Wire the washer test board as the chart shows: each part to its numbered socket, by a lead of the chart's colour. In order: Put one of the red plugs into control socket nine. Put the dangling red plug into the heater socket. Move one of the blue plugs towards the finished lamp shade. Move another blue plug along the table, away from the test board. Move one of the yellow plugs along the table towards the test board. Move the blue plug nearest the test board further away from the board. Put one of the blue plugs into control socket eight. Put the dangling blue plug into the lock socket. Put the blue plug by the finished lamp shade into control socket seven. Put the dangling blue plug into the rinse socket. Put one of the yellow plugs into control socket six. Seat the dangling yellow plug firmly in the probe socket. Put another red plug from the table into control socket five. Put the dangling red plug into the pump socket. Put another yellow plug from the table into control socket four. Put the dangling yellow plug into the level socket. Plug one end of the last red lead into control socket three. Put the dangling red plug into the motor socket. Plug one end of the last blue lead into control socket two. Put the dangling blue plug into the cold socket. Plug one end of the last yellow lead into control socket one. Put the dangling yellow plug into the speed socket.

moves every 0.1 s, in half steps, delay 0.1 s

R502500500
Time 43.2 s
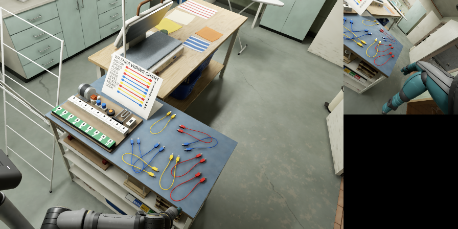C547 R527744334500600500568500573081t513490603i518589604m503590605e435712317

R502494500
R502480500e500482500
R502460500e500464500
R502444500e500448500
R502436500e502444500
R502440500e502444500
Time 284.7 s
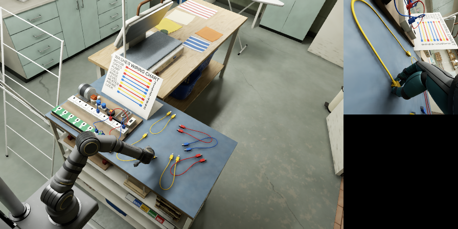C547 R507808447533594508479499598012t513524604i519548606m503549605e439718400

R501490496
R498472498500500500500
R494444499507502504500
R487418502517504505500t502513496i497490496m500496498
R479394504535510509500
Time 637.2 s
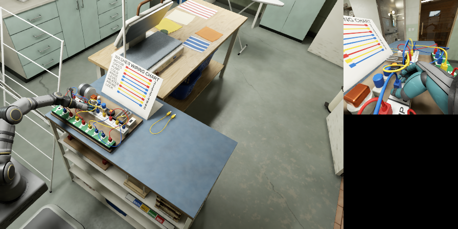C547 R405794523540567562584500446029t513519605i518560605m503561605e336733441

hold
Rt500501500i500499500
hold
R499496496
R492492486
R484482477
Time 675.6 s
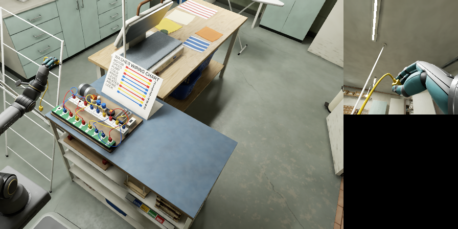C547 R388673474526503597540409492012t513528605i518553605m503552606e347699355

B496522500
B497517500
B498512500
B499508500
hold
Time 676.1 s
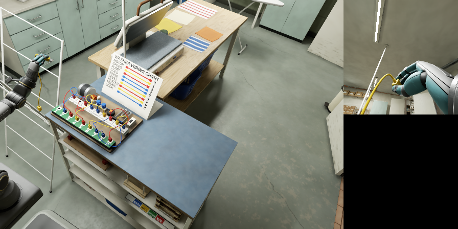C547 R378673478526503597540409492012t513528605i518553605m503552606e337699359

hold
hold
Rm501492496
hold
hold
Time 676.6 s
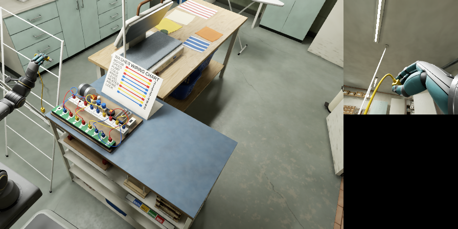C547 R377673478526503597540409492012t513528605i518553605m503552606e336699359

hold
hold
hold
hold
hold
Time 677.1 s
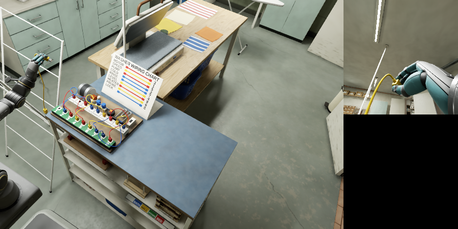C547 R377673478526503597540409492012t513528605i518553605m503552605e336699359

hold
hold
hold
hold
hold
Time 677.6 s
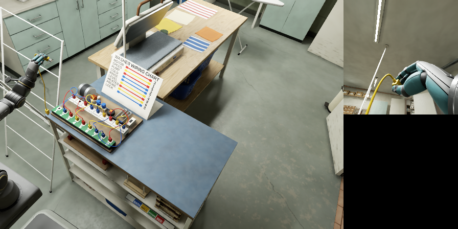C547 R377673478526503597540409492012t513528605i518553605m503552605e336699359

hold
hold
hold
hold
hold
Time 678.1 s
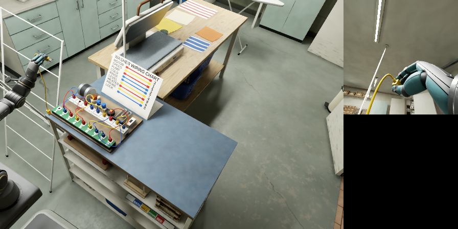C547 R377673478526503597540409492012t513528605i518553605m503552605e336699359

hold
hold
hold
R495528505507502516500
R488558510514506531500
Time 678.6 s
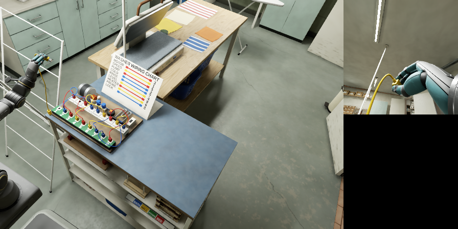C547 R377673478526503597540409492012t513528605i518553605m503552605e336699359

R477596514523510551500
R471618515525516562500
R466634510525522570500
R461642503522526574500
R456646495518532575500
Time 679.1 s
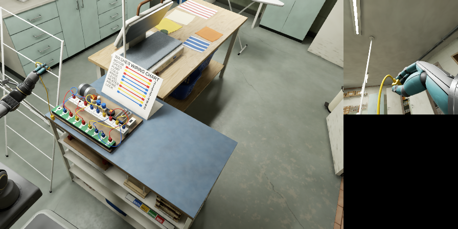C547 R373690480532499595566428477012t513528605i518553605m503552605e336698365

R451646490514536574500
R448642486510538571500
R447632481509538567500
R452610483507534556500
R462586484504528544500
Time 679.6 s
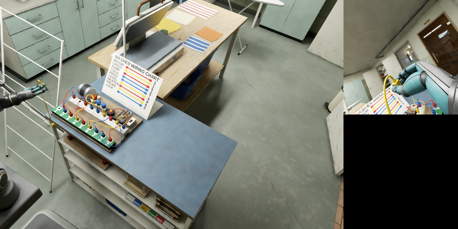C547 R364719478551509586583470453012t513528605i518553605m503552605e334697378

R476558489502520529500
R485538493500512518500
R493520496500508510500
R498508500501504506500
hold
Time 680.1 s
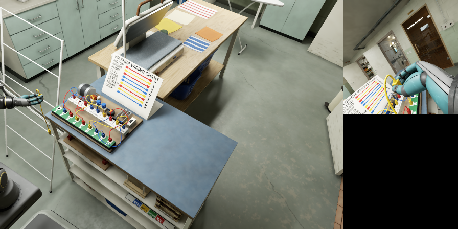C547 R358732475560519578580489441012t513528605i518553605m503552605e333698385

R502500500
hold
hold
hold
hold
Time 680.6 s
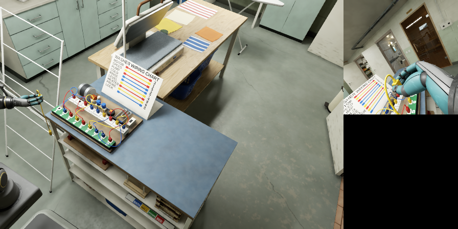C547 R358732475560520578580490441012t513528605i518553605m503552605e332698386

hold
hold
hold
hold
hold
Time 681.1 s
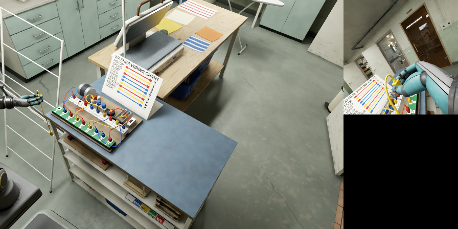C547 R358732475560520578580490441012t513528605i518553605m503552605e332698386

hold
hold
hold
hold
hold
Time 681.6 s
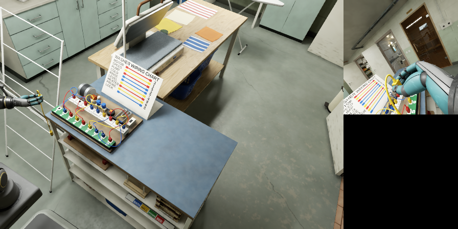C547 R358732475560519578580490441012t513528605i518553605m503552605e332698386

hold
hold
hold
hold
R497526504500496502500
R493556507501492504500
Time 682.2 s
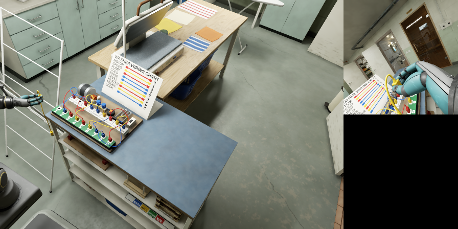C547 R358732475560519578580490441012t513528605i518553605m503552605e332698386

R487590512501486504500
R485610515503484507500
R488620522501484506500
R492622531501486506500
R502618541501490504500
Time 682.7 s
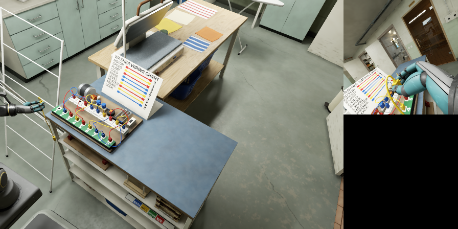C547 R355748478553520582585493447012t513528605i518553605m503552605e331700392

R510612551
R517602558500496502500
R520590565
R519572571
R516556576
